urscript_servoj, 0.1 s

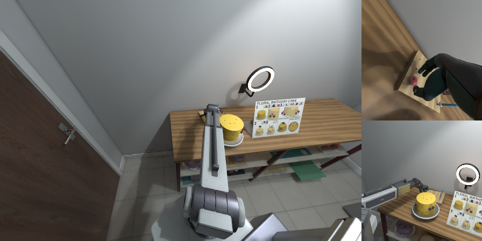R joints 40 83 117 3 -44 -28, 599 -449 907, -8 -24 -97, 95 -31 0, 36, tips 15 22 122, 24 73 123, 6 73 123, -8 31 78, -18 32 70. Torso joints 673. Base. Camera 25 131 1655, 62 -33 -71, -47 -88 0
servoj([0.6945, 1.4560, 0.117, 0.0482, -0.7692, -0.4837])
rq_move(157)
set_thumb([0.015, 0.022, 0.122])
set_index([0.024, 0.073, 0.123])
set_middle([0.006, 0.073, 0.123])
set_ring([-0.008, 0.031, 0.078])
set_little([-0.018, 0.032, 0.070])
set_torso([0.673])
set_base([0.000, 0.000, 0.0000])

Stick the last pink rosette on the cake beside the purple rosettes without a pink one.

servoj([0.6906, 1.4372, 0.118, 0.0425, -0.7571, -0.4899])
rq_move(180)
set_thumb([0.015, 0.027, 0.122])
set_index([0.024, 0.070, 0.123])
set_middle([0.006, 0.069, 0.123])
set_little([-0.018, 0.033, 0.070])
set_base([0.000, 0.000, 0.0001])
